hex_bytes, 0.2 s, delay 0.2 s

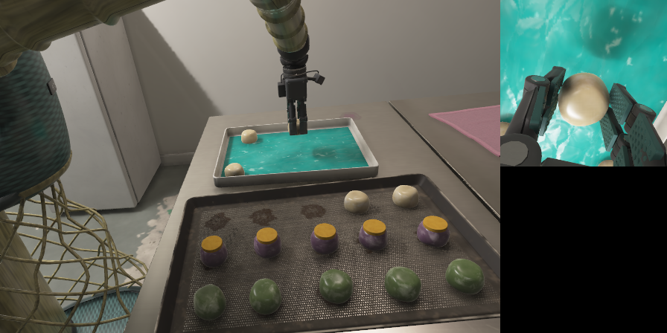R 97 399 925, 1 100 1, -3 1 -100, 52. Base. Camera 496, -5 49 87, 99 11 0

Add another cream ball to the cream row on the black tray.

819A657F880080080090A800800800
